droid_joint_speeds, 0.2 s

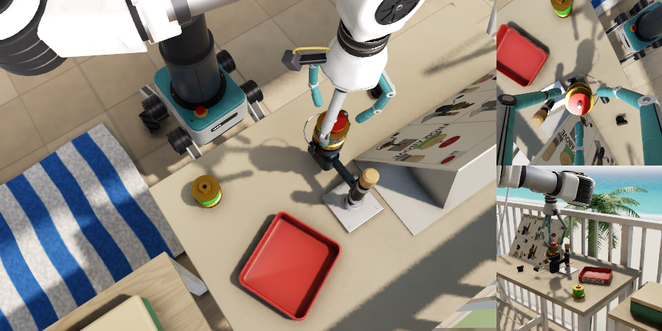R joints 74 22 -84 96 75 -91 -43, 575 -5 195, 0 0 -100, -45 89 0, 70, tips 0 -41 200, 35 20 199, -36 21 199. Torso joints 499. Camera 761 -292 796, -32 19 -93, 60 80 -4

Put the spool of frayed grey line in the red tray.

[-0.08, -0.02, -0.04, -0.05, -0.08, 0.07, -0.02, 0.60, 0.000, 0.000, 0.000, 0.000, 0.000, 0.000, 0.000, 0.000, 0.000, 0.000]
